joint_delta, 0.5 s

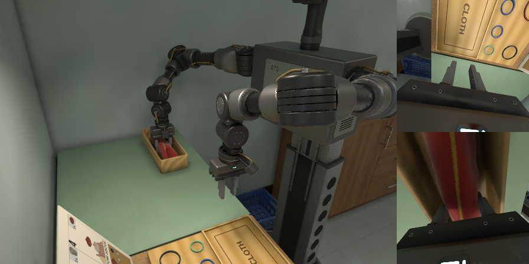R joints 79 75 -113 107 -58 -12 38, 359 -514 39, 0 0 -100, -99 15 0, 57. L joints 102 9 -110 115 -68 3 96, 427 68 183, 0 0 -100, 99 -16 0, 30. Torso joints 778. Camera 874 578 723, -50 -75 -44, -83 55 1

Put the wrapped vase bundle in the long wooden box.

R491496499494510496496514
